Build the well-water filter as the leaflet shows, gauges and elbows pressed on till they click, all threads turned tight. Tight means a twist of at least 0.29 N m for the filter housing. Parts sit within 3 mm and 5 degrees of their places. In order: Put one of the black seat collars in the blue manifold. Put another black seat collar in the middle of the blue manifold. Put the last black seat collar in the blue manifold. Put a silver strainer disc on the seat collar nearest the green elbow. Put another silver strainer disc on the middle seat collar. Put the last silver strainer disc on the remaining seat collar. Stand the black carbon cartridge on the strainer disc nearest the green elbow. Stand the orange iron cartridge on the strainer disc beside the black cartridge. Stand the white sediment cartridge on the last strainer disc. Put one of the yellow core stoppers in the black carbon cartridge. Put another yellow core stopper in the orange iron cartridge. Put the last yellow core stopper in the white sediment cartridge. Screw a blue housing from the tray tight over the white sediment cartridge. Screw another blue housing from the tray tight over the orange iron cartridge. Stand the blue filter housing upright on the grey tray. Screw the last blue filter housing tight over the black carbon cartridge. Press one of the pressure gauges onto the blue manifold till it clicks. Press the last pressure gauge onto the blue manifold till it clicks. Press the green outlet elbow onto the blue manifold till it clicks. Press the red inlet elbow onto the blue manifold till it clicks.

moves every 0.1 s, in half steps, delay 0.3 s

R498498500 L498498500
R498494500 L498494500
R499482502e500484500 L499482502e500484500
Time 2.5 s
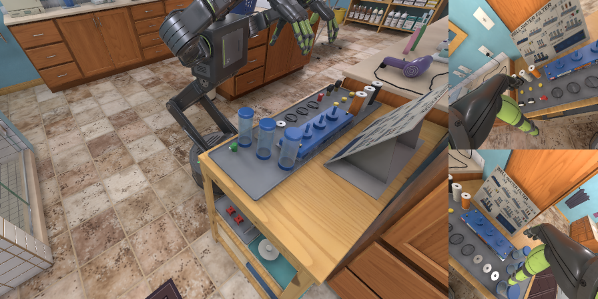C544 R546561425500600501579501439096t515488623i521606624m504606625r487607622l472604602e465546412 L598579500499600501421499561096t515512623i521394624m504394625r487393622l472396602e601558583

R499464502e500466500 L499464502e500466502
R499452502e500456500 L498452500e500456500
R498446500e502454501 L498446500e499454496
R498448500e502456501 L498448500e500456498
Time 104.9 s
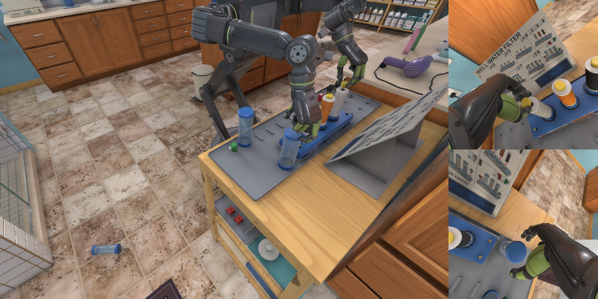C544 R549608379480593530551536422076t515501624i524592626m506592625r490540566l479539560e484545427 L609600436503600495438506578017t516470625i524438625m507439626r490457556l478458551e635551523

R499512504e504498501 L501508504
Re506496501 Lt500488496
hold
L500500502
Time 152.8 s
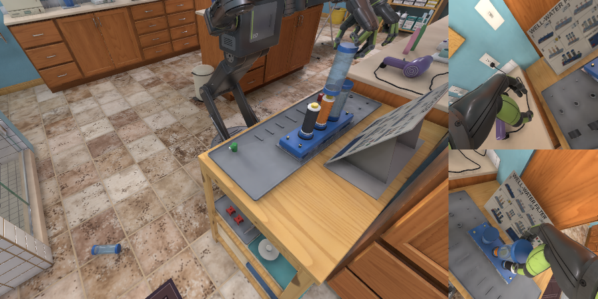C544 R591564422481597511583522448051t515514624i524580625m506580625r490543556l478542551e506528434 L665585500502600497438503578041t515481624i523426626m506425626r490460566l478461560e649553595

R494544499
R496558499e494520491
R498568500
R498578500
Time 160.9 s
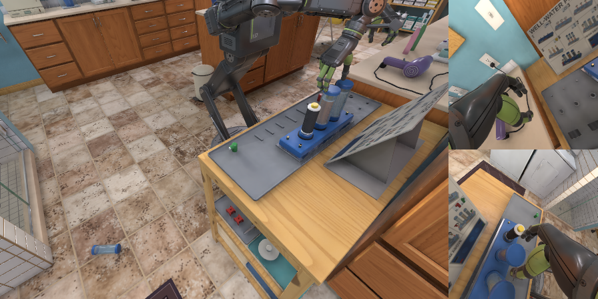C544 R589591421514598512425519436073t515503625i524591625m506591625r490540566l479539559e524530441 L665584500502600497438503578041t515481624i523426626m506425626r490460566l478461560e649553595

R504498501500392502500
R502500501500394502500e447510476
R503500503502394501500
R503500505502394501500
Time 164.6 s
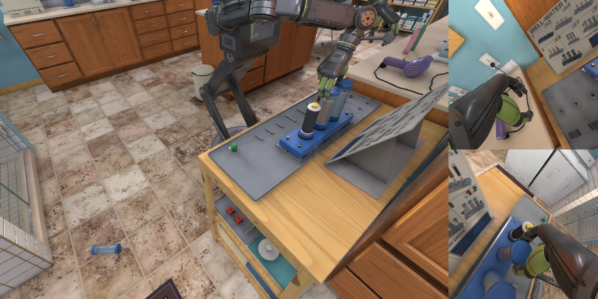C544 R589600422517598508411519458051t513511624i523577625m506577625r490542557l478542551e531538442 L665585500502600497438503578041t515481624i523426626m506425626r490460566l478461560e649553595

R495494505499612496500
R497494505499612496500e502514500
R497496503501612496500
R499496502499612496500
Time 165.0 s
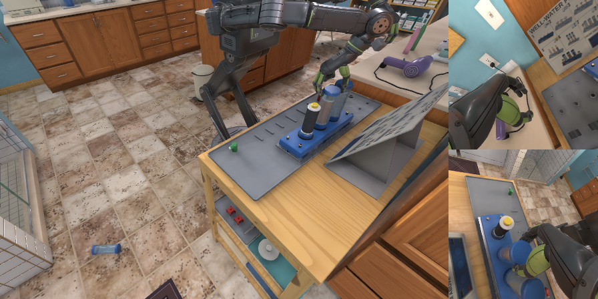C544 R589600422517598493409518537051t514511624i523577625m506577625r490542556l478542551e536544444 L665585500502600497438503578041t515481624i523426626m506425626r490460566l478461560e649553595

R499496502499612496500
R498496500499612496500
R500496498499612496500e434480467
R500496498499610496500
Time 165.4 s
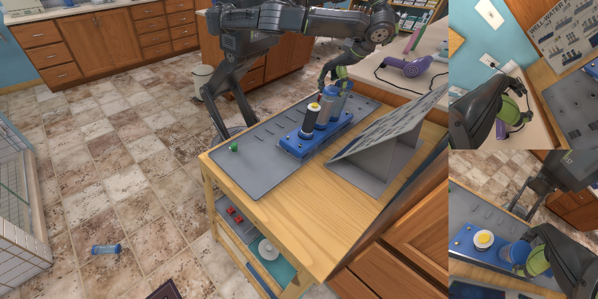C544 R590601423505598482467519593052t514511624i523577625m506577625r490542556l478542551e530545439 L665585500502600497438503578041t515481624i523426626m506425626r490460566l478461560e649553595

R499496496499612496500t505518498m500493498r500501500
R499498496499612496500
R499498494497610497500
R497496495498596499500
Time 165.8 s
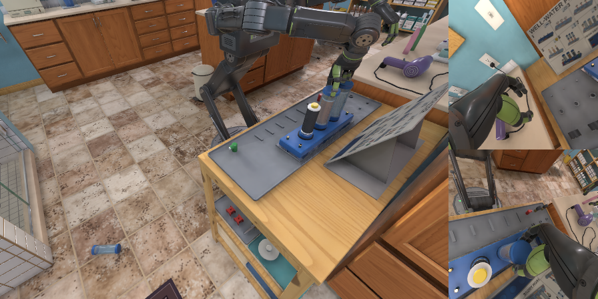C544 R590600422488598485556519580051t514511624i523578625m506578625r490543556l478542551e516541433 L665585500502600497438503578041t515481624i523426626m506425626r490460566l478461560e649553595

R497496497500582498500
R497496497500562498500
R497496497498544499500
R498496499498524499500t501516498i499490499
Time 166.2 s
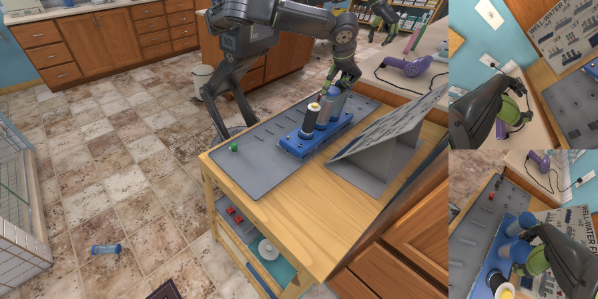C544 R590600422481598495594520529051t517512625i523579625m506578625r490543556l478542551e506531433 L664584500502600497438503578041t515481624i523426626m506425626r490460566l478461560e649553595

hold
hold
hold
Rt500517498
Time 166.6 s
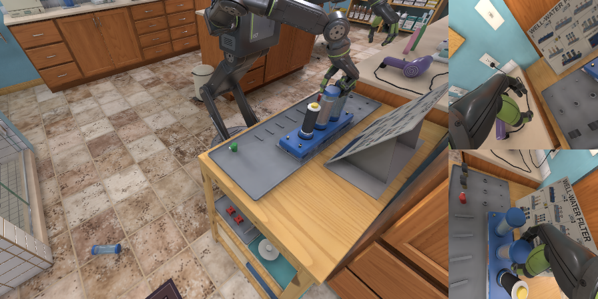C544 R590600422481598500598519502051t517512625i524579625m506578625r490543556l478542551e505527434 L665585500502600497438503578041t515481624i523426626m506425626r490460566l478461560e649553595

R496496499500502502500t500508499i500495499m500496499
Rt501500500i500500501m500499500
R498496500500502500500t500498500i500502500m500502500
Rt500496500i499504500m500504500
R496496501t499491500i499511499m500512500r500499502l500499501
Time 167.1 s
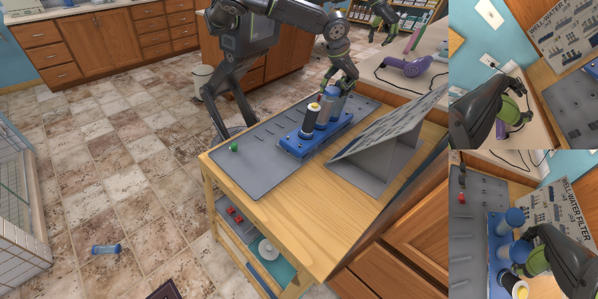C544 R590600422481598500598519501054t518511625i524580626m506579625r490543556l478542551e505527435 L665585500502600497438503578041t515481624i523426626m506425626r490460566l478461560e649553595

R496494501t498492500i500509500m500510500r500500504l501497503
R498480500500498500500t498496500r500499504l500498505
R500462500500496500500t499500500r500497504l500499503
R499460502500486500500r500497504l500500502
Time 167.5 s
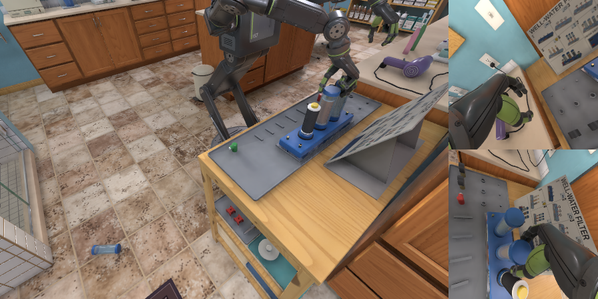C544 R590600422481598500598519501071t516503625i523589625m506589625r490542558l478540552e505527435 L664584500502600497438503578041t515481624i523426626m506425626r490460566l478461560e649553595

R497470505500470500500r500499505l501500502
R497484505500450502500
R497496505500430502500l500500502
R495500505500414502500l500500502
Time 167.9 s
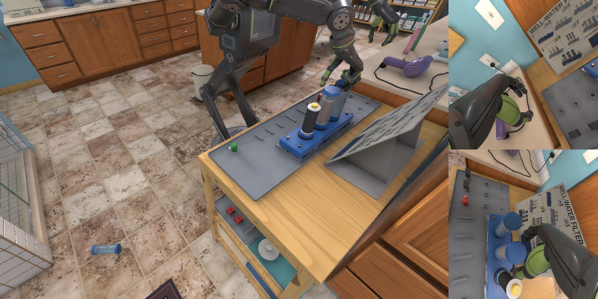C544 R591592422481598496597519518073t515503625i524591626m506590625r490540565l479539557e505526435 L665584500502600497438503578041t515481624i523426626m506425626r490460566l478461560e649553595

R493498506500400502500
R494498508500394502500l500500502
R493498506500394502500l500500501
R491498504500392502500
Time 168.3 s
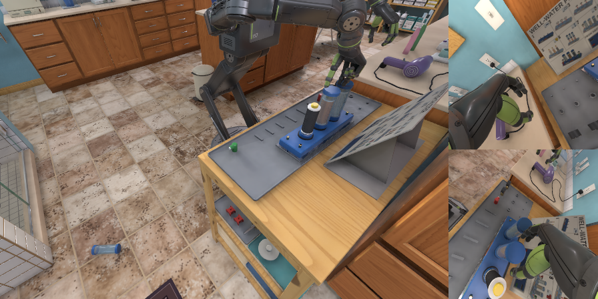C544 R590592422486598487571519568073t515503625i524591626m506590625r490540566l479539559e512536433 L665585499502600497438503578041t515481624i523426626m506425626r490460566l478461560e649553595

R490498502499392502500
R490498500499392502500
R490496500499392502500
R491496498499394502500
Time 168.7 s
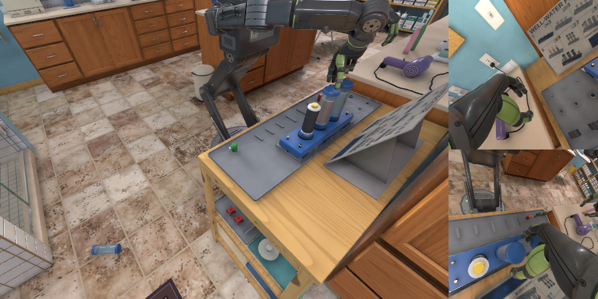C544 R590592422501598481498519598073t515503625i524591626m506590625r490540566l478539560e527541438 L665585500502600497438503578041t515481624i523426626m506425626r490460566l478461560e649553595

R491496496499394502500e536484530
R490498494497394503500
R492496494497394503500
R494498493499392502500
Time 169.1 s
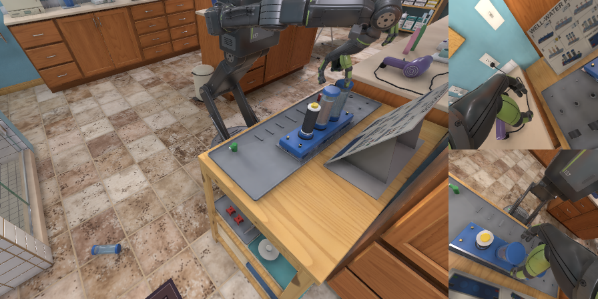C544 R589592422515598488427519566073t515503625i524591626m506590625r490540566l478539560e537541445 L665585500502600497438503578041t515481624i523426626m506425626r490460566l478461560e649553595

R496498491500392502500
R498498492501394504500
R499498494499394502500
R501500496499394502500
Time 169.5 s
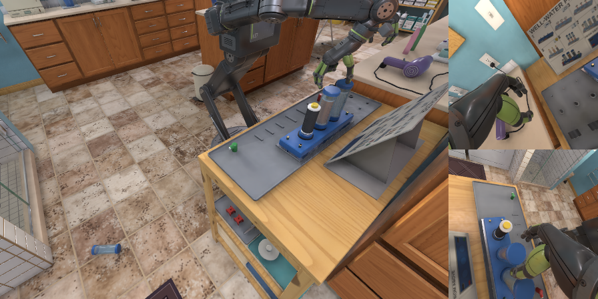C544 R589592421519598502402519491073t515503625i524591626m506590625r490540566l478539560e533535444 L665585500502600497438503578041t515481624i523426626m506425626r490460566l478461560e649553595

R501498496500394502500
R501498498500394502500e450484479
R502498500500392502500
R504498499500394502500
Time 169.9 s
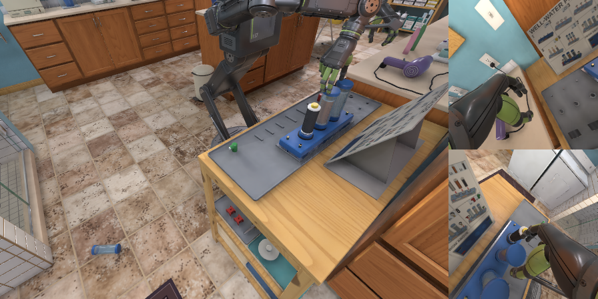C544 R589592421510598516448519417073t515503625i524591626m506590625r490540566l478539560e523530440 L665585500502600497438503578041t515481624i523426626m506425626r490460566l478461560e649553595

R504498501502394501500
R503500503500394502500
R503500503500394502500
R501504504502398501500e462526480
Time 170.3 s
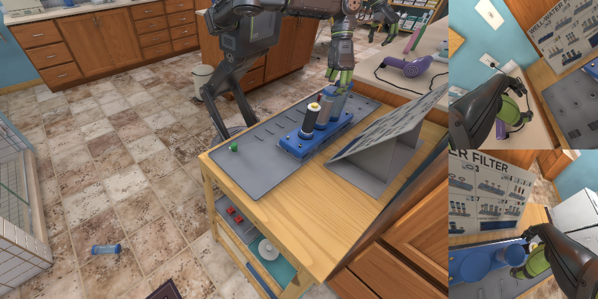C544 R590592421496598519516519403073t515503625i524591626m506590625r490540566l478539560e511530435 L665584500502600497438503578041t515481624i523426626m506425626r490460566l478461560e649553595

R501512504502408500500
R501520504500422500500
R499532504500442500500
R497532503502464500500
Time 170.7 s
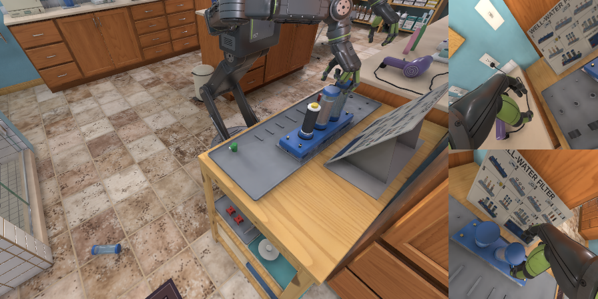C544 R591593421484598511579519442073t515503625i524591626m506590625r490540566l478539560e502536430 L665584500502600497438503578041t515481624i523426626m506425626r490460566l478461560e649553595

R496522501502484500500
R496512501
hold
hold
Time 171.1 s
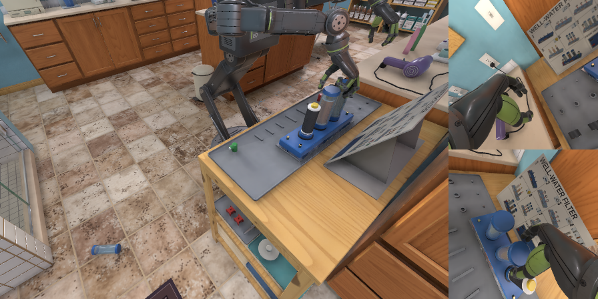C544 R591599421482598506593520468073t515503625i524591626m506590625r490540566l478539560e501542428 L665585500502600497438503578041t515481624i523426626m506425626r490460566l478461560e649553595

hold
R498498500500502500500t500511500i500489500m500488501
hold
Rt499510500i500490500m500488500
Rt499496500i500495500
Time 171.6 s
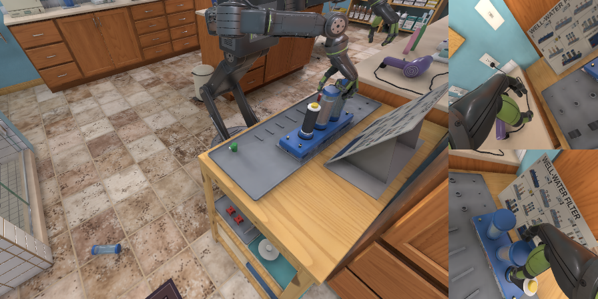C544 R591600421482598507593520468067t516505625i524588626m506587625r490540566l478539560e501542428 L665585500502600497438503578041t515481624i523426626m506425626r490460566l478461560e649553595

Ri500495500m500499500
R498498500500504500500t500505500i500498500m500497499
R496498499500516498500t501514499i499496499m500494498r500500497l501500497
R496498499498532499500t501518499i499494499m500492498
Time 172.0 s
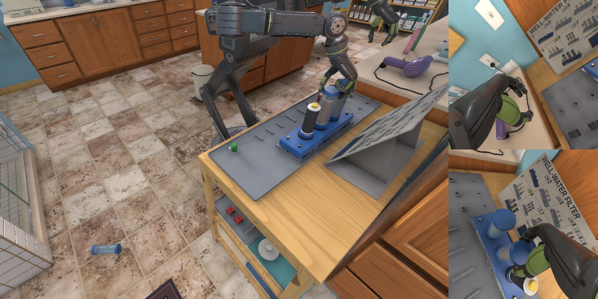C544 R591600421482598507592520467056t515506625i524577626m506577626r490540566l478539560e501542428 L665585500502600497438503578041t515481624i523426626m506425626r490460566l478461560e649553595

R495498497500552500500r500500497
R495498495500570500500t501517499i499491499m500490498r500500497l501500497
R495496495500590498500r500500497e531466517
R493496496500604498500t501517498r500500497l500501498
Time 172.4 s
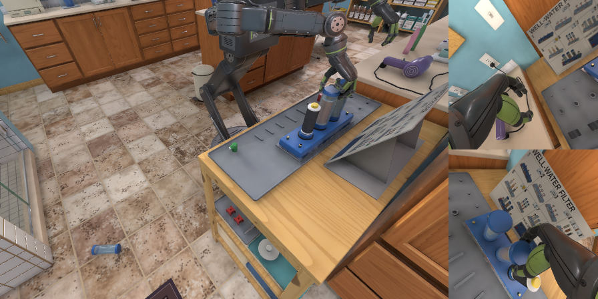C544 R590600421484598511582519446052t515509625i524577625m507576625r490540563l479539557e502540429 L664584500502600497438503578041t515481624i523426626m506425626r490460566l478461560e649553595

R491496496500608498500m499491498r500500497l500500498
R491496496498610499500
R491496498498612499500r500501498l500501498
R492494500500610498500
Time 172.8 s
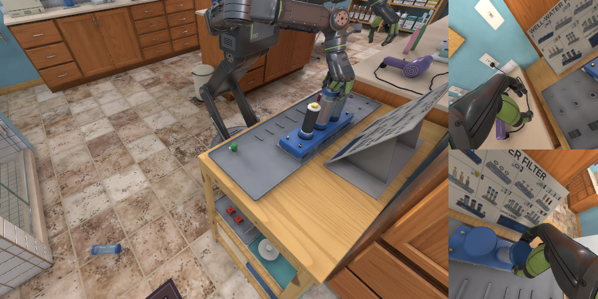C544 R590601421498598519514519403051t514509624i524575626m506575625r491540559l479539553e510534433 L665585500502600497438503578041t515481624i523426626m506425626r490460566l478461560e649553595

R492494502501610498500t504519499i499494499m500492498r499501499
R492494502500610498500
R493494504500612498500r499501499l500501499
R495494505501612498500e552520526
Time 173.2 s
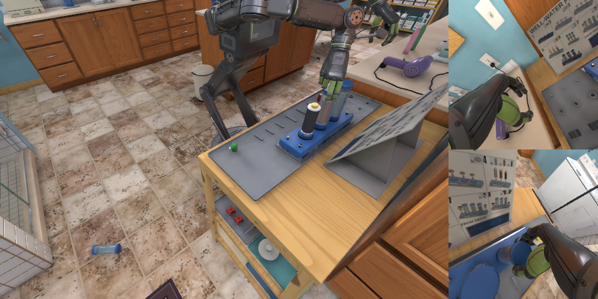C544 R589601421511598516445519419051t513508624i523575626m506575626r490541557l479541552e523535438 L665585500502600497438503578041t515481624i523426626m506425626r490460566l478461560e649553595

R495494505501610496500
R497494505499610496500t505517498i500493498r500502499
R497496505501612496500
R499494504501612496500
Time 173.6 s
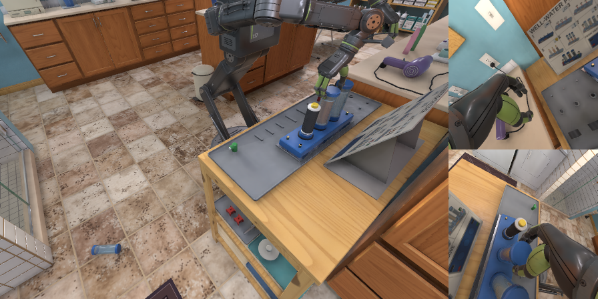C544 R589601422518598502403518487051t513510625i523576626m506576626r490542556l478542551e533539443 L665585500502600497438503578041t515481624i523426626m506425626r490460566l478461560e649553595

R499494504501612496500
R500496502499610494500
R500496502499610494500
R502496500499612494500
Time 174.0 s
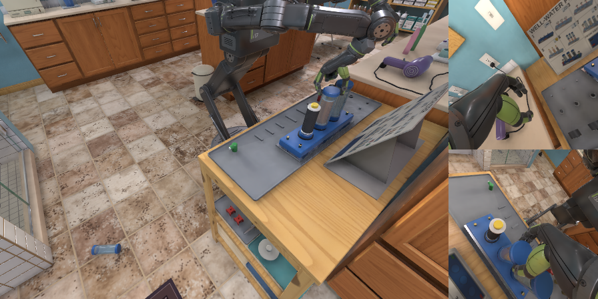C544 R589601423513598487425518564051t514510624i524576625m506577626r490543556l478542551e537545444 L665585500502600497438503578041t515481624i523426626m506425626r490460566l478461560e649553595

R502496500501612494500
R501496498499612494500e431482463
R501496496499612496500
R501496494499612496500
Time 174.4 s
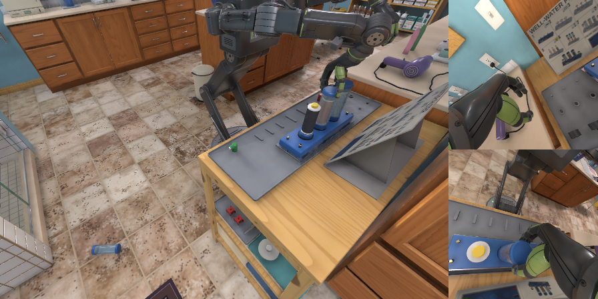C544 R590601423499598481498519598051t515510624i524576625m506576625r490543556l478542551e528546438 L665585500502600497438503578041t515481624i523426626m506425626r490460566l478461560e649553595

R501496494497610495500
R500498492497608495500
R498498492497598497500t502515499i499491499m499489497
R496496493498582499500
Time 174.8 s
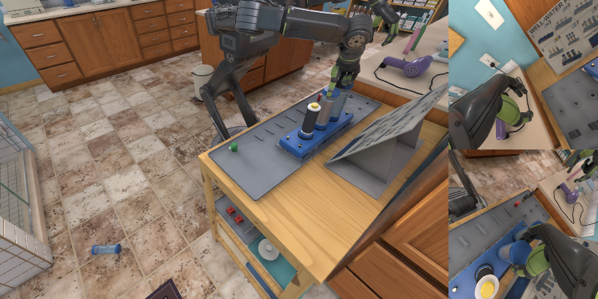C544 R591601422484598489578519559051t516510624i524577625m506577626r490543556l478542551e512540432 L665584500502600497438503578041t515481624i523426626m506425626r490460566l478461560e649553595

R497496495500562498500e491454515
R497496495500544498500
R495496497498524500500t499516499
R495496497498508500500
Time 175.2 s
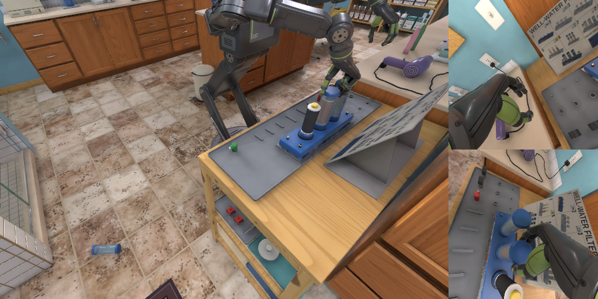C544 R591601422481598499598519509051t517510625i524577625m506576625r490543556l478542551e506530433 L665584500502600497438503578041t515481624i523426626m506425626r490460566l478461560e649553595

hold
hold
R495496497500502500500t499508500i499495500m500495499
Rt500499500i500499500m500499500
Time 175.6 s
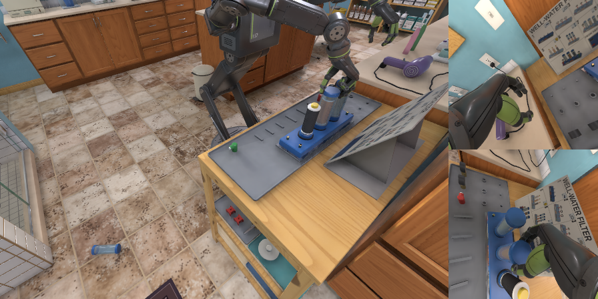C544 R591601422481598500598519502051t516510625i524577625m506576625r490543556l478542551e505527434 L665585500502600497438503578041t515481624i523426626m506425626r490460566l478461560e649553595

Rt500498500i500502500m500502500
R498496499t500496500i500504500m500504500
R498494499t499490500i500512500m500513500r500499502l500499501
R496488501t499493500i499512500r500497503l501497503
R497470503500496500500t499498500i499507500r500499505l501498505
